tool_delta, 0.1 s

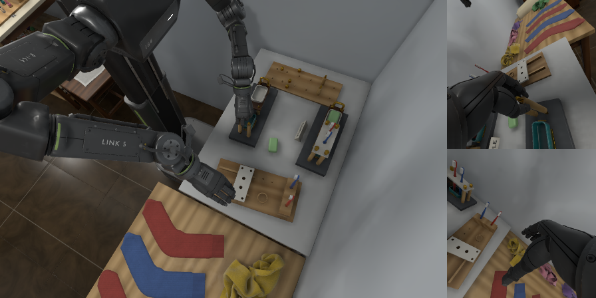R -70 642 175, 0 100 0, 89 0 -46, 81, tips 13 -10 103, 18 89 104, 3 90 105, -11 90 102, -24 88 86. L 0 840 483, 0 100 0, -2 0 100, 9, tips 12 -28 104, 20 -50 105, 5 -49 105, -8 -36 47, -18 -35 43. Base. Camera 978, -7 92 40, 100 8 0

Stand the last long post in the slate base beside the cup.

R500500500 L500501500500500500491t501489496i499505499m500506498r500501501l500500500 B500500500
